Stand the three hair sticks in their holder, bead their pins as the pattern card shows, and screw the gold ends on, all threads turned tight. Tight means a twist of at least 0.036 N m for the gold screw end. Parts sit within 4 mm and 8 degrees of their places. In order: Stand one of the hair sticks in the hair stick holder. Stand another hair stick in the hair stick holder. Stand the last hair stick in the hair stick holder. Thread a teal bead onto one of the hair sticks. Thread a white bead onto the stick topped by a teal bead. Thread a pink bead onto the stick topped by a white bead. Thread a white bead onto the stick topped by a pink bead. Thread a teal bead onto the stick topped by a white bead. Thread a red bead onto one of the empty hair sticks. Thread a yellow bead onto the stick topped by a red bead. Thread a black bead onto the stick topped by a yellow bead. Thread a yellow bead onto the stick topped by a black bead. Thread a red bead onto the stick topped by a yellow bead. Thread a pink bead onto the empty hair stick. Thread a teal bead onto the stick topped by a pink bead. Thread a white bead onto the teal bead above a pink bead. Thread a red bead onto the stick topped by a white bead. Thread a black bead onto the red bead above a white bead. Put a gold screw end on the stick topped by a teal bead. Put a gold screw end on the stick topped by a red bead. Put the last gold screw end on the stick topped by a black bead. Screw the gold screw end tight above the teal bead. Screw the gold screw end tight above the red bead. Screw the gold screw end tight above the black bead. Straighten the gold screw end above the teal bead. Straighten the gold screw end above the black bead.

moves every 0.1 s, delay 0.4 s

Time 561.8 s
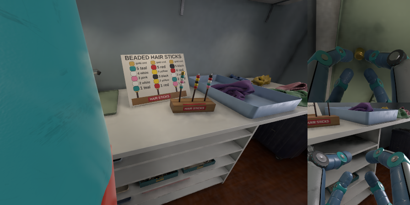C528 R556564254543500590564570469029t500478623i522500623m500521623r478500623e536549135 L391565415496599510596507471026t500519623i519500623m500480623r480500623e406490341 E558528

hold
hold
Lt500496500i497500500m500504500r505500500
Lt500495500i496500500m500505500
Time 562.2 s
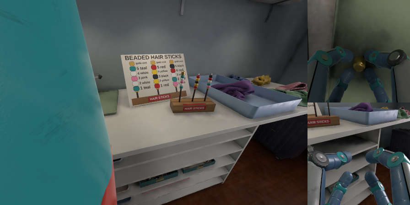C528 R556564254543500590564570469029t500478623i522500623m500521623r478500623e536549135 L391570415496599511596507471026t500519623i519500623m500480623r480500623e410495343 E558528

L500499500t500495500i496500500m500505500r506500500
Lt500495500i495500500m500505500r506500500
Lt500495500i495500500m500505500r506500500
Lt500495500i495500500m500506500r506500499
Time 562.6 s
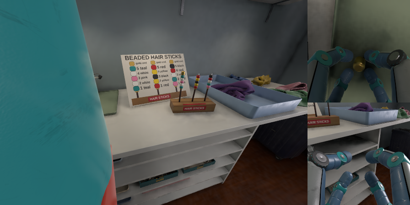C528 R556564254543500590564570469029t500478623i522500623m500521623r478500623e536549135 L391571415496599511596507471024t500519623i519500623m500481623r481500623e410495343 E558528

Lt500498499i498500499m500503498r504500498
Lt500495497i493500496m500508495r509500495
Lt500492495i488500493m500513492r513500492
Lt500491495i487500493m500514493r514500492
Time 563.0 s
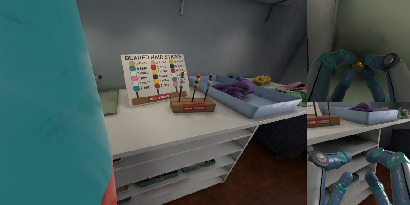C528 R556564254543500590564570469029t500478623i522500623m500521623r478500623e536549135 L391571415496599511596507471014t500513623i514500623m500486624r487500624e410495343 E558528

L500497500t500491495m500513493
L500487499
L500475498
R500499499 L501470497
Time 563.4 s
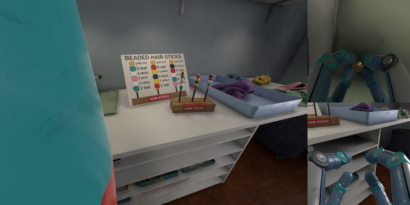C528 R556564254543500590564570469029t500478623i522500623m500521623r478500623e536549135 L391571415496599511596507471011t500512623i513500623m500487623r488500623e410495343 E558528

L502472496
L502482498
hold
hold
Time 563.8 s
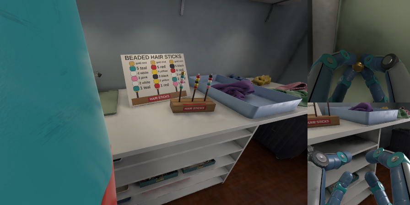C528 R556564254543500590564570469029t500478623i522500623m500521623r478500623e536549135 L391566415495599511596508471011t500512623i513500623m500487623r489500623e406490341 E558528

L500499500
R500498500
R500494500e496496500 L500494500e501495501
R500488500e493489500 L500487500e501486502
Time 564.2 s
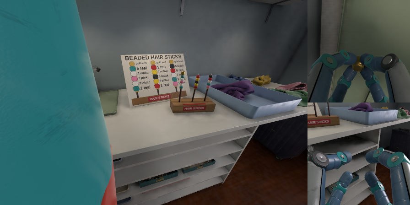C528 R556564254543500590564570469029t500478623i522500623m500521623r478500623e536549135 L391558414495599511596508472011t500512623i513500623m500487623r489500623e402484340 E558528

R500480500e493482500 L500480500e501476502
R500475500e492479499 L500475499e501471502
R500472500e491479499 L500472500e501469502
R500475500e494480499 L499475500e501474501
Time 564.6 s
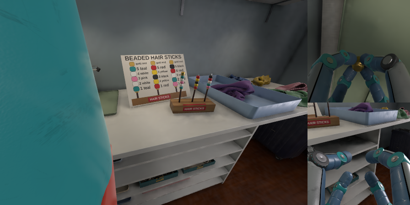C528 R556564254543500590564570469029t500478623i522500623m500521623r478500623e535550135 L391558414496599511596507472011t500512623i513500623m500487623r489500623e402485340 E558528

R499477500e495480500 L499477500e501476501
R500479500e497479500 L500479500e501477501
R500479500e497479500 L500479499e501477501
R500479500e496479500 L500478499e501476501
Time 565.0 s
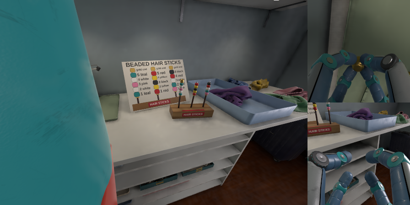C528 R556563254543500590564570469029t500478623i522500623m500521623r478500623e532550134 L391557414495599511596507471011t500512623i513500623m500487623r489500623e403482340 E558528

R500479500e497479500 L500479500e502477502
R499484499e501480501 L500484500e503482502
Re500487501 L500491500e503489502
R500497500
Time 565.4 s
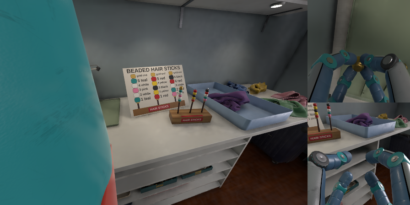C528 R556563254543500590564570469029t500478623i522500623m500521623r478500623e530551134 L391557414496599511596507472011t500512623i513500623m500487623r489500623e403481341 E558528

hold
hold
hold
R500499500
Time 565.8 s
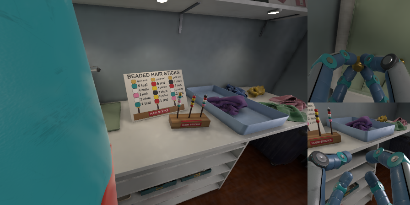C528 R556565254543500590564570469029t500478623i522500623m500521623r478500623e530550135 L391559414496599511596507472011t500512623i513500623m500487623r489500623e404480342 E558528

Le498505499
Le496510496
Le495515495
Le496517496
Le497518495
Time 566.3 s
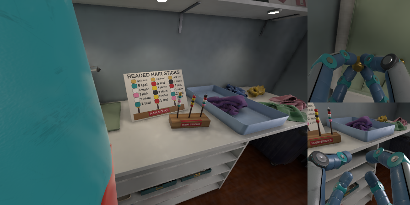C528 R556565254543500590564570469029t500478623i522500623m500521623r478500623e529550135 L391559414496599511596507472011t500512623i513500623m500487623r489500623e404479342 E558528

Le498518495
Le500518496
Le502518497
Le504519498
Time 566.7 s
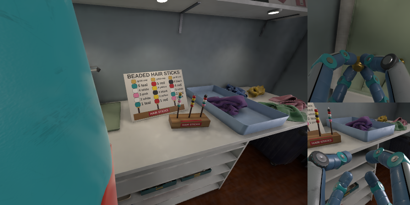C528 R556565254543500590564570469029t500478623i522500623m500521623r478500623e529550135 L391559414496599511596507471011t500512623i513500623m500487623r489500623e402485340 E558528

Le506520499
L500499499e506519498
Le508519500
Le510517502
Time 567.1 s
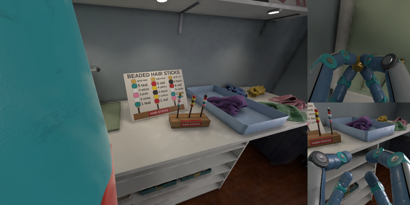C528 R556565254543500590564570469029t500478623i522500623m500521623r478500623e529550135 L391558414496599511596507472011t500512623i513500623m500487623r489500623e402492338 E558528

L500500500e511515503
Le507509502
hold
Lt500491495i487500493m501512494r513500493
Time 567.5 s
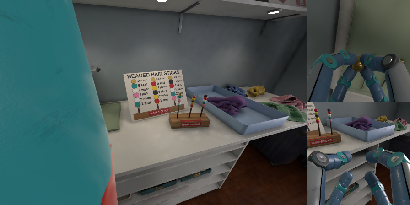C528 R556565254543500590564570469029t500478623i522500623m500521623r478500623e529550135 L391558414496599511596507471011t500512623i513500623m500487623r489500623e405501337 E558528

hold
hold
L500481500
L501464498499499500500
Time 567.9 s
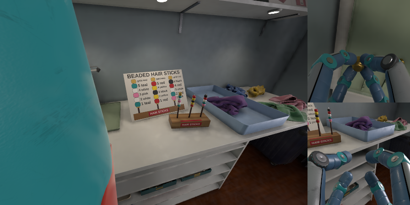C528 R556565254543500590564570469029t500478623i522500623m500521623r478500623e529550135 L391559414496599511596507471011t500512623i513500623m500487623r489500623e408505337 E558528

L505456489499498500500e486493492
L511462478499497499500
L518477467499496499500e474507471
L523491458499495500500e469506463
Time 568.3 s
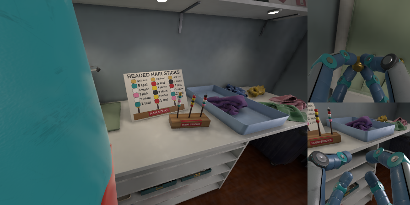C528 R556565254543500590564570469029t500478623i522500623m500521623r478500623e529550135 L391556414495599511596508472011t500512623i513500623m500487623r489500623e407504337 E558528

L525499453499495500500e469501461
L526500452499495499500e470493463
L526501452499495498500e473488466
L527501452498495498500e481495470
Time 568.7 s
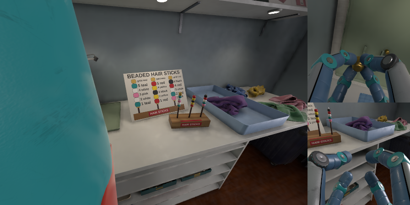C528 R556565254543500590564570469029t500478623i522500623m500521623r478500623e529550135 L396541406495599510597507476011t500512623i513500623m500487623r489500623e399503330 E558528

L529500453498495498500
L531500457499495499500
L537500464499495499500e495499490
L543500472498495499500e500496504
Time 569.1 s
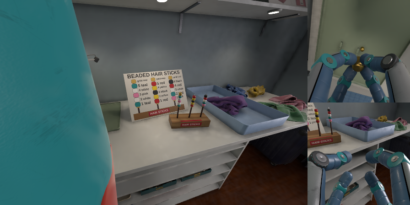C528 R556565254543500590564570469029t500478623i522500623m500521623r478500623e529550135 L407541386495599509598507483011t500512623i513500623m500487623r489500623e386501314 E558528

L549499484498495499500e506492521
L553499495499494498500e511487533
L553499500499494498500e515479540
L553499502499495499500e521483542
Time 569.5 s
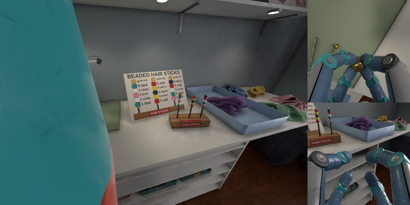C528 R556565254543500590564570469029t500478623i522500623m500521623r478500623e529550135 L421541367495600508599505490011t500512623i513500623m500487623r489500623e382502306 E558528

L553499503499495499500
L553498504499495499500
L553498503499495499500
L553498503500495499500
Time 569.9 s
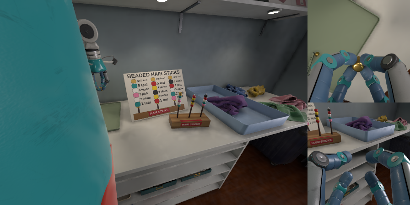C528 R556564254543500590564570469029t500478623i522500623m500521623r478500623e529550135 L442541363496600506600504498011t500512623i513500623m500487623r489500623e386496318 E558528

L553498503500495498500e542502531
L553498503499495498500e544509527
L554499503499495498500e546506525
L553498503499495499500e547504522
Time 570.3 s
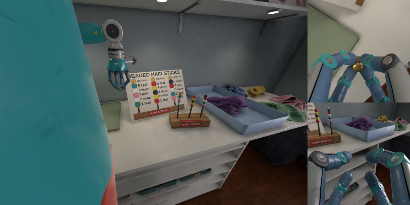C528 R556565254543500590564570469029t500478623i522500623m500521623r478500623e529550135 L465541364496600504600504505011t500512623i513500623m500487623r489500623e400493336 E558528

L553497503500495499500e550508518
L553498503500495499500e550507514
L554499503499495498500e551505511
L553498503499495498500e550502508
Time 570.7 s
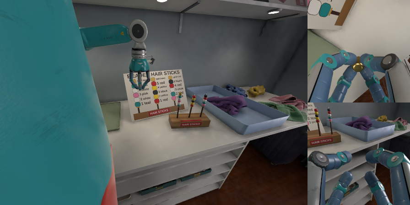C528 R556565254543500590564570469029t500478623i522500623m500521623r478500623e529550135 L488541365497600502599502513011t500512623i513500623m500487623r489500623e420494349 E558528

L553498502500496499500e551502505
L552498503500496499500
L553499503499495498500
L552498503499495498500
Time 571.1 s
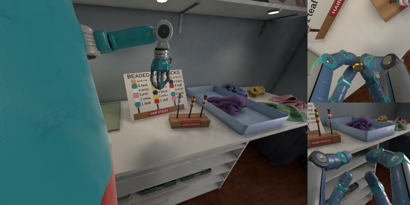C528 R556565254543500590564570469029t500478623i522500623m500521623r478500623e529550135 L511541367498600501598502520011t500512623i513500623m500487623r489500623e442497355 E558528

L549498502500495499500
L542498501500496499500
L525499500
hold
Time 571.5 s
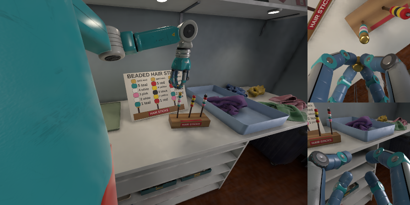C528 R556565254543500590564570469029t500478623i522500623m500521623r478500623e529550135 L535541368499600500596501527011t500512623i513500623m500487623r489500623e464498356 E558528

hold
L499498500
hold
L501500501501500500500
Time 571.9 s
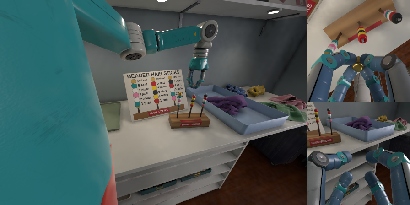C528 R556565254543500590564570469029t500478623i522500623m500521623r478500623e529550135 L552541369500600499595501532011t500512623i513500623m500487623r489500623e482496352 E558528

L505509504501500501500
L509517507501500501500
L508516505501500501500
L503510502
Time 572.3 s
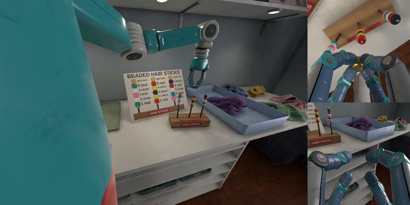C528 R556565254543500590564570469029t500478623i522500623m500521623r478500623e529550135 L552541369500600499595500532011t500512623i513500623m500487623r489500623e482496352 E558528

L499506500
L498506499
L499507499
L500506500
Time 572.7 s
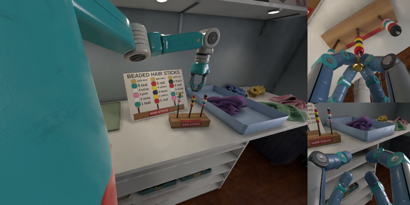C528 R556565254543500590564570469029t500478623i522500623m500521623r478500623e529550135 L555547371499600501595501532011t500512623i513500623m500487623r489500623e486497350 E558528

L500503500
hold
hold
hold
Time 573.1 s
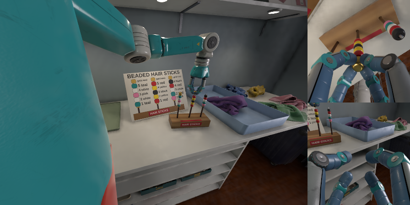C528 R556565254543500590564570469029t500478623i522500623m500521623r478500623e529550135 L555550371499600501595501532011t500512623i513500623m500487623r489500623e486499350 E558528

Lt500495497i494500497m501506497r506500497
Lt500501500i499500500m500501500r501500500
L499497500t500501500i501500500m500498500r499500500
L499496500t500502500i503500500m500497500r498500500
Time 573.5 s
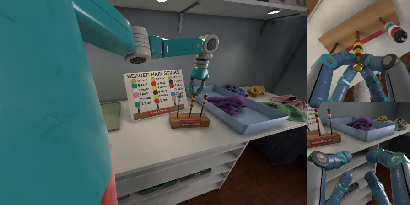C528 R556565254543500590564570469029t500478623i522500623m500521623r478500623e529550135 L555551371499600501595501532011t500512623i513500622m500487623r488500623e486499349 E558528

L500495500t500503499i504500499m500496499r497500499
L499491499t500506500i506500500m500495500r493500499
L497479499i504500500
L492468500r496500500
L475470500500502500500
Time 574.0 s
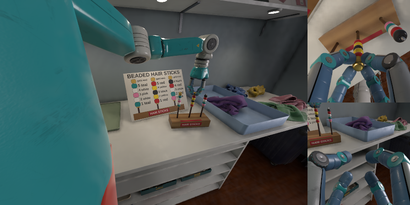C528 R556565254543500590564570469029t500478623i522500623m500521623r478500623e529550135 L555551371499600501595501532015t500514623i515500623m500485623r486500624e486499350 E558528

L458479499500504500500i501500501
L449486499500505500500
L447487498500505500500e446489512
L448488498500505500500
